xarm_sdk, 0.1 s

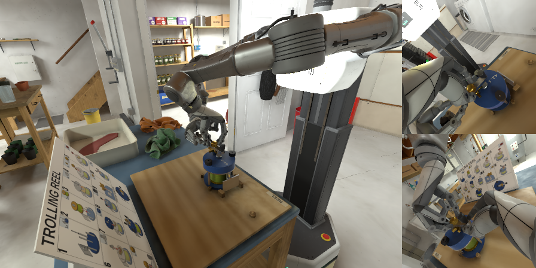R 549 -40 147, -20 92 -34, 98 22 0, 5, tips 16 35 134, 17 64 135, 7 48 68, -11 46 60. L 545 11 167, 0 1 -100, 99 -17 0, 24, tips 15 -31 134, 26 -71 136, 6 -72 136, -11 -44 65. Base. Camera 852 558 498, -39 -82 -43, -89 44 -4
right.set_servo_cartesian([549.4, -40.2, 147.1, -179.9, -70.0, 102.4])
right.set_gripper_position(40)
right.move_thumb(16.0, 35.0, 134.3)
right.move_index(16.9, 63.7, 135.4)
right.move_middle(7.0, 48.4, 68.0)
right.move_ring(-10.8, 46.4, 60.1)
left.set_servo_cartesian([544.7, 11.0, 167.2, 179.9, -0.5, 80.3])
left.set_gripper_position(196)
left.move_thumb(15.4, -31.1, 134.0)
left.move_index(25.9, -70.9, 135.8)
left.move_middle(6.4, -71.6, 135.7)
left.move_ring(-10.6, -43.8, 65.5)
base.move(0.0, 0.0, 0.0)

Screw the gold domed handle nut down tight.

right.set_servo_cartesian([548.7, -39.9, 147.4, -180.1, -70.0, 102.7])
right.set_gripper_position(0)
right.move_thumb(16.8, 46.6, 130.8)
right.move_index(18.8, 52.3, 131.7)
right.move_middle(7.0, 47.8, 68.3)
right.move_ring(-10.8, 45.9, 60.3)
left.set_servo_cartesian([543.6, 12.1, 167.2, 180.0, -0.3, 104.4])
left.set_gripper_position(225)
left.move_thumb(15.1, -29.6, 134.0)
left.move_index(25.9, -72.7, 135.8)
left.move_middle(6.4, -72.8, 135.7)
left.move_ring(-10.6, -43.8, 66.5)
